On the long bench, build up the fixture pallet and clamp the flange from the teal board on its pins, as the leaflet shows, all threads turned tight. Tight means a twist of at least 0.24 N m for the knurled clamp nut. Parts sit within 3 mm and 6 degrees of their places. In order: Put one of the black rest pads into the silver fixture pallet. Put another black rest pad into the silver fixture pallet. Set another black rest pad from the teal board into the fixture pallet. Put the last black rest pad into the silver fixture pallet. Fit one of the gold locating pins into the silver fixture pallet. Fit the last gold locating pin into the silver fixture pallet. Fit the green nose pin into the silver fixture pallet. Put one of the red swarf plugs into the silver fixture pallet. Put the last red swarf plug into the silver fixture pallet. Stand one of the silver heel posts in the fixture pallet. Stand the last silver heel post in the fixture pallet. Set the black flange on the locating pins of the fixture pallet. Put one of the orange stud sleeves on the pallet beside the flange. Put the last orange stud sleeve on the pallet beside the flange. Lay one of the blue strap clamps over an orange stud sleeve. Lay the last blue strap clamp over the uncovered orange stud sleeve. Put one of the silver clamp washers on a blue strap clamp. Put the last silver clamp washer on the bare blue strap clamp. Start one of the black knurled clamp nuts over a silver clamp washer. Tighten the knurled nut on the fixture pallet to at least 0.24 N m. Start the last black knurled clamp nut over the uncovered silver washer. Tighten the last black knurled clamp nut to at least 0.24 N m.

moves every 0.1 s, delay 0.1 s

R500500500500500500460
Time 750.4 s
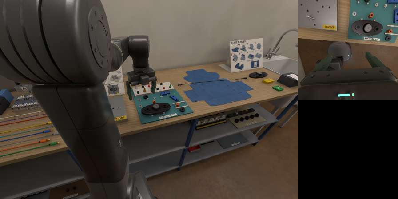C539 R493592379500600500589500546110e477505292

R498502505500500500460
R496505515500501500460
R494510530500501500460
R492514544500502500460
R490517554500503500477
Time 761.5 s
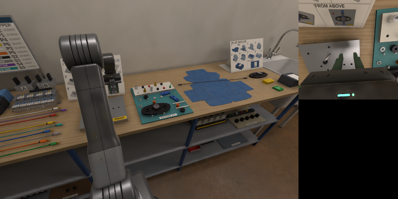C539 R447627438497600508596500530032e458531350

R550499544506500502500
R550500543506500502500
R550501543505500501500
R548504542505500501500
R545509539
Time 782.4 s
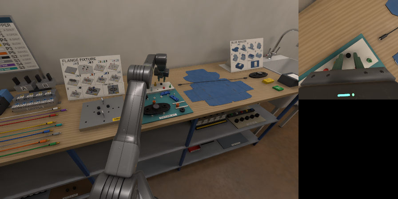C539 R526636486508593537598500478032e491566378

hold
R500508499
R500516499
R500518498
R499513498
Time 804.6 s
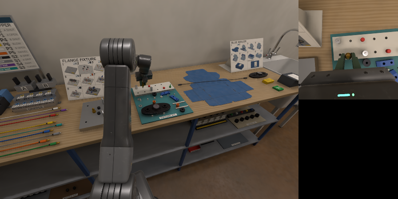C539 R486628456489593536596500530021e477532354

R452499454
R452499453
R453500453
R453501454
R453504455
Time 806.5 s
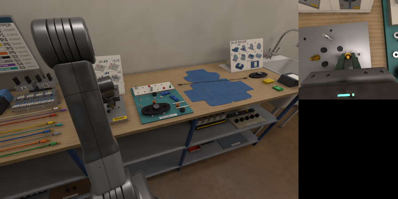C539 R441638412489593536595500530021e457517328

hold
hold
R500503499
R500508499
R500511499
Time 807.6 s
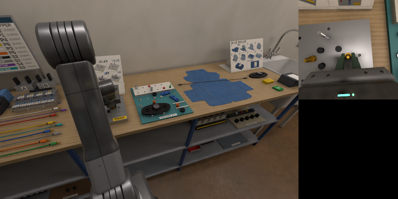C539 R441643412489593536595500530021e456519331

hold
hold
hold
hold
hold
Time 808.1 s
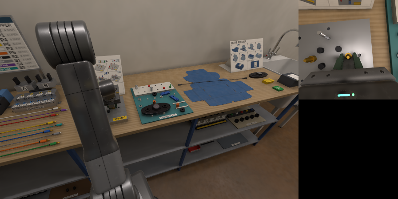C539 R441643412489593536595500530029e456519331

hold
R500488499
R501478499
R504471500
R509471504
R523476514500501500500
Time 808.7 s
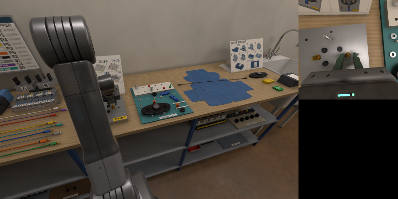C539 R442633413489593536595500530029e459515325

R539484524
R550493530500502500500
R554498532500503500500
R555499533500503500500
R555499533501503499500
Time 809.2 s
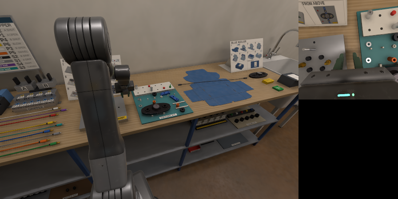C539 R467629429490593536597501526029e469518334

R555499533501503499500
R555499533500504500500
R556499533500504500500
R556499532501504499500
R555499532501504499500
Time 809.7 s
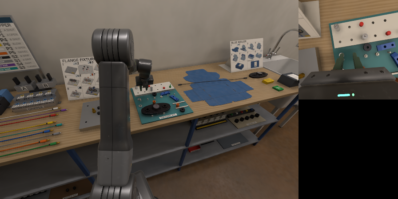C539 R497629447492593537598500520029e481527348

R554499532501504500500
R554499533500503500500
R555499533500503499500
R555500532501503499500
R553502531501503500500
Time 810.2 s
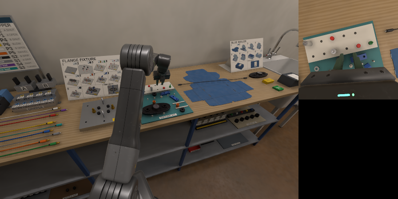C539 R523629464495593536599500515029e492539360

R547504528
R539507523
R524509514
R510510506
R502506501
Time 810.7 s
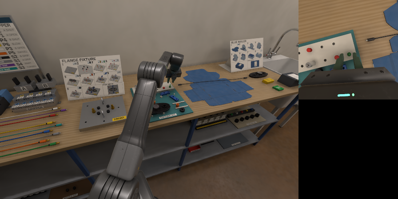C539 R543633476495593537599501513029e504560372

R500503499
hold
hold
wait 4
R499498498
hold
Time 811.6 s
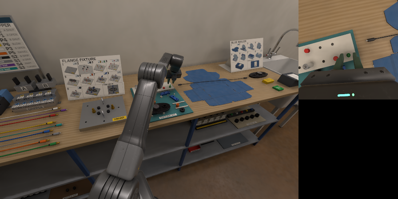C539 R543635476495593537599500513029e504561373

hold
hold
R500510499
R500520499
R499522499
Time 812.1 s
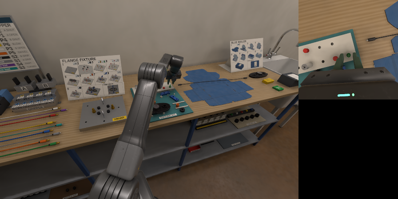C539 R543638476495593537599500513029e504561373

R499515498
R499508498
hold
R500499499
R500499499500500500478
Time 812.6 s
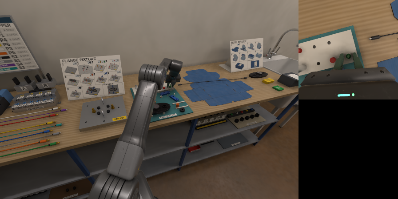C539 R543643476495593537599500513029e505564374

hold
hold
hold
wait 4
R499488498
R498478497
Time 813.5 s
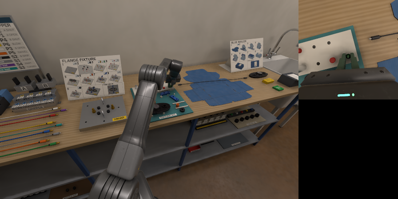C539 R543644476495593537599500513014e505564374

R492471493
R482471488
R466475478500499500500
R454482470500498500500
R448489465500498500500
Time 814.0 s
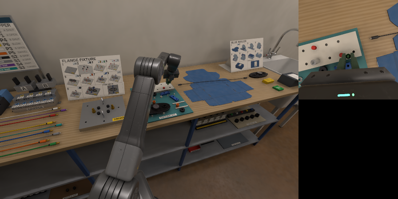C539 R533630469495593537599500514014e497546365

R446494464500497500500
R445497464500497500500
R445498464499496500500
R446499464499496500500
R446499464500496500500
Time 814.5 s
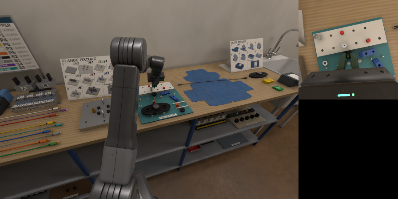C539 R507628453493593537598500518014e485531352

R446499464500496500500
R446499464499496501500
R446499464499497501500
R446500464500497500500
R445501464500496500500
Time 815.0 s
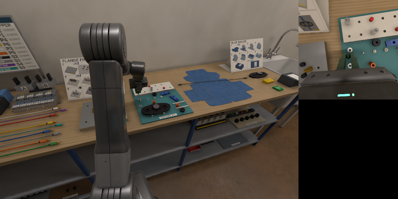C539 R479628434491593536597500525014e473520337

R447504465
R451510468500498501500
R458516472
R474519482500499500500
R489518491
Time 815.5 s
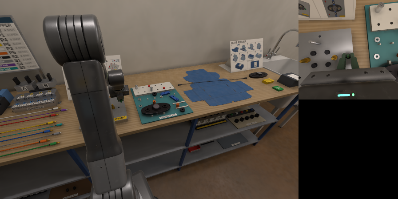C539 R451634416489593536596500529014e462516328

R497512497
R500505499
hold
hold
R500499499
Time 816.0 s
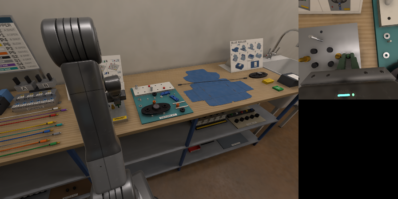C539 R449638415489593536596500529014e461517330

hold
hold
hold
R501500499
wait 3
R501503499
R501508499
R500511499
R500510499
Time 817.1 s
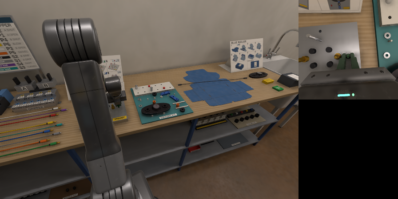C539 R450640415489593536596500529014e460518331

R500506499
hold
hold
R500500499500500500510
R500500499500500500509
hold
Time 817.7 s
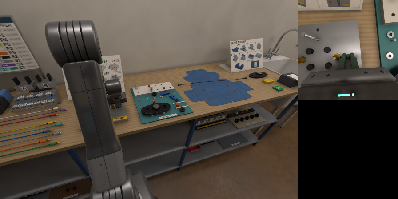C539 R450643415489593536596500529014e460519333

hold
hold
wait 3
R500489499
R501478500
R505472505
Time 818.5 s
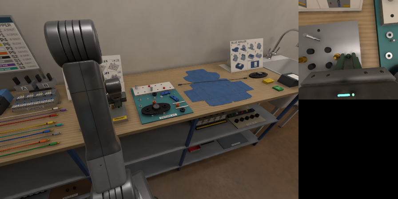C539 R450641415489593536596500529023e460518332

R512475513500500500507
R523481528499500500500
R533488540497500499500
R538494546496500499500
R539498548496500499500
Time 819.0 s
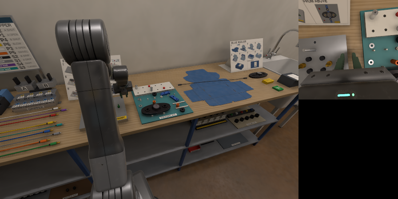C539 R461631429490594533596500529027e465518333

R540499548496500498500
R541500548495500498500
R540500547495500498500
R540500547496500498500
R540500548497500499500
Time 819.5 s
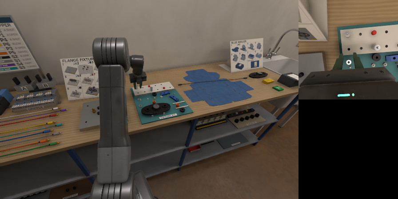C539 R484631457493597524595500530030e474537359

R539502547497500499500
R534504542498500499500
R527506534
R517509521
R508510509
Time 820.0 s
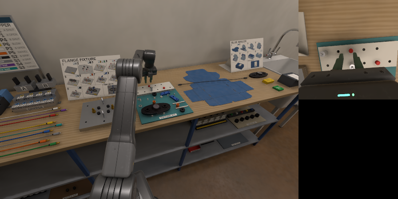C539 R499634477493598520595500530030e481557375

R502507502
hold
R499500499
hold
hold
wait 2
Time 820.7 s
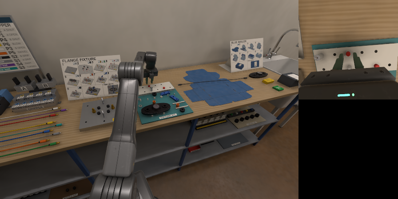C539 R500637478494598520595500530030e483562377

hold
R499498499
hold
R499498498
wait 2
R499508499
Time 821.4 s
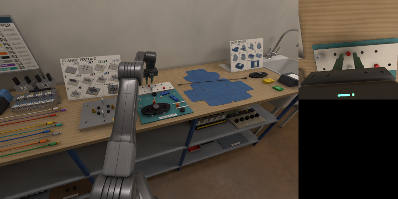C539 R500636478494598521595500530030e482562377

R499516499
R500518499499500500500
R500513498
R500507498
hold
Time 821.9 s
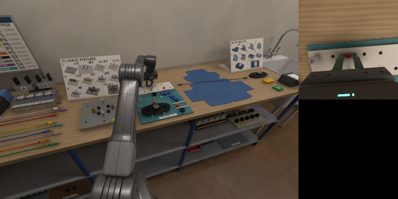C539 R500644478494598519595500530030e482564379

hold
R499499499500500500477
hold
hold
hold
hold
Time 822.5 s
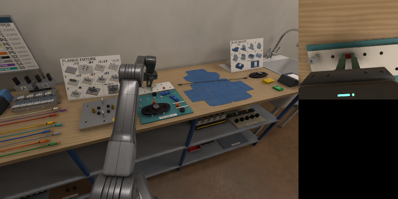C539 R500644478493598520595500530016e482565379

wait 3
R500487499
R498476498
R489469492
R477472485
R461476477
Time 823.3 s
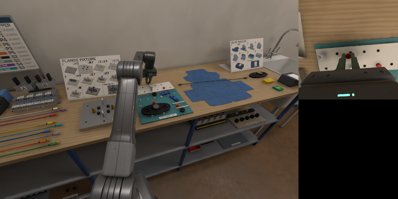C539 R495633476494598520595500530016e480557375

R448484469
R442490465
R441495465
R441498465500500500500
R441499465
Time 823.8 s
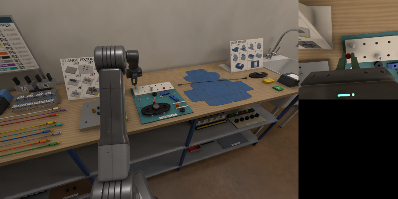C539 R466629458494598520596500530016e466538360

R441498465
R441499466
R441499466
R441499465
R441499465
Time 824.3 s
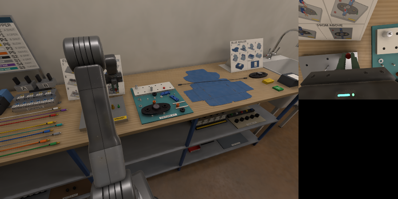C539 R435629440494598520596500530016e452530347

R441499465
R441501466
R443504466
R446510468
R453515472
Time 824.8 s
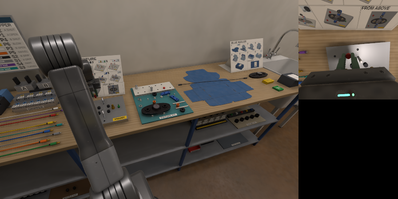C539 R407630424494598520596500530016e442527338

R470520482
R486520491
R497513497
hold
hold
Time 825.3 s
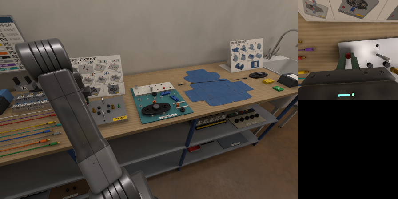C539 R396639417494598520595500530016e434530336

R501499500
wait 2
R501499499
hold
R502499499
R502500499
hold
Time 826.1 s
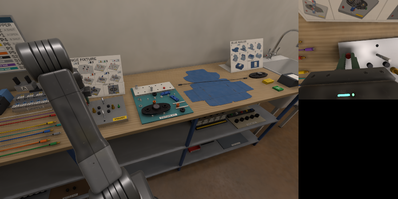C539 R396639417494598520595500530016e434530337

hold
R501499500
hold
R501501499
R501506499
R500509499
R500510500
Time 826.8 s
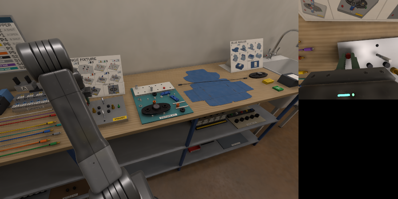C539 R396641417494598520595500530016e433531337

R501509499
hold
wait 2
R501499499500500500510
R501499499500500500509
hold
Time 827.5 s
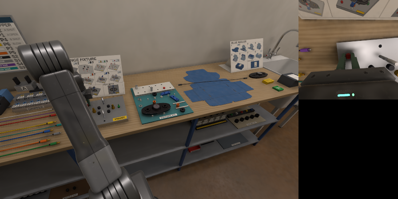C539 R396644417494598520595500530016e433532338

hold
hold
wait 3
R501489500
R503477500
R513468504500501500500
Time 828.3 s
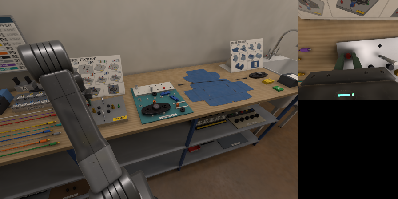C539 R396641417494598520595500530025e434530337

R526466509500501500506
R542472516500501500500
R554481521500501500500
R560490523500502500500
R561496523500502500500
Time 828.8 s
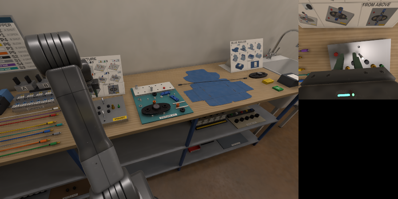C539 R412628424494598520596500528031e444525336

R562499523500502500500
R562499524500503499500
R561499523500503499500
R561500523500503499500
R561499523500503500500
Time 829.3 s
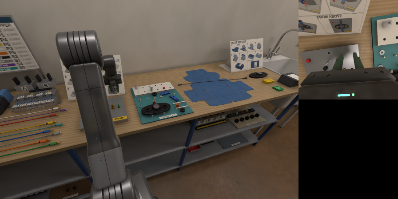C539 R445627437495598520597500524031e457526344

R561499523501503500500
R561499523501503500500
R561499523500503499500
R561499523500503499500
R560499523500503500500
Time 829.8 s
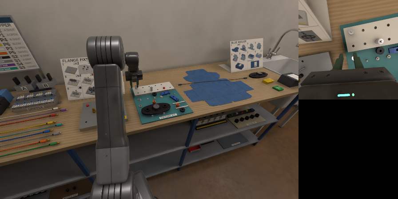C539 R481627452496598520598500518031e474534356

R560499523501503500500
R561500523501503499500
R561501522
R559504522500502500500
R555509521
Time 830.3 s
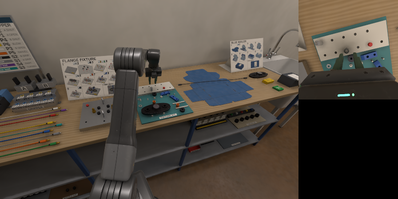C539 R510627464497598520599500514031e486545366

R547514518
R530517511501501499500
R513518504
R503511500
R501504499
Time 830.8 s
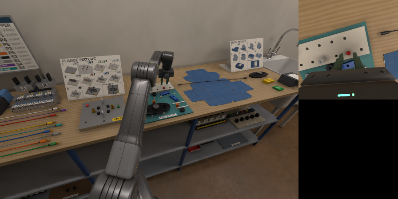C539 R530635472497598520599500512031e497561375

hold
hold
R499499499
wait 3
R498498498
hold
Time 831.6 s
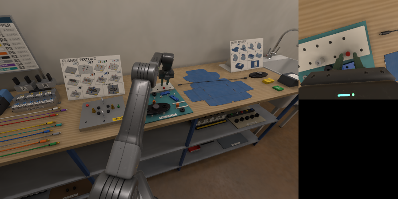C539 R531637472498598521599500512031e497562375

hold
hold
R499508499
R499516499
R499518499
R500513498
